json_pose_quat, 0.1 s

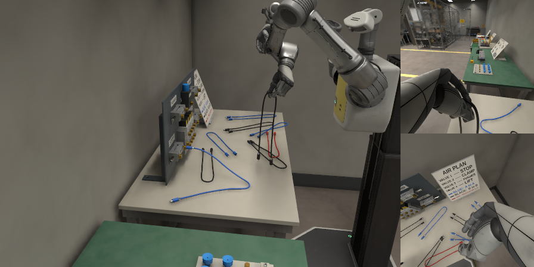R 464 -498 465, -13 74 -66, 60 -47 -64, 24, tips 15 30 134, 25 71 135, 6 70 135, -11 71 131. L 428 139 362, 50 24 -83, 43 -90 -1, 0, tips 19 -46 122, 21 -56 125, 7 -49 67, -11 -47 60. Base. Camera 471 1555 759, 16 -91 -37, -99 -17 0
{"right": {"position": [0.464, -0.498, 0.465], "rotation": [0.404, -0.855, -0.317, -0.075], "gripper": 0.024, "thumb": [0.015, 0.030, 0.134], "index": [0.025, 0.071, 0.135], "middle": [0.006, 0.070, 0.135], "ring": [-0.011, 0.071, 0.131]}, "left": {"position": [0.428, 0.139, 0.362], "rotation": [0.067, -0.933, -0.210, -0.284], "gripper": 0.000, "thumb": [0.019, -0.046, 0.122], "index": [0.021, -0.056, 0.125], "middle": [0.007, -0.049, 0.067], "ring": [-0.011, -0.047, 0.060]}, "base": [0.000, 0.000, 0.000]}

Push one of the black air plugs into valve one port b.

{"right": {"middle": [0.006, 0.071, 0.135]}, "left": {"thumb": [0.020, -0.059, 0.116], "index": [0.022, -0.042, 0.115]}}
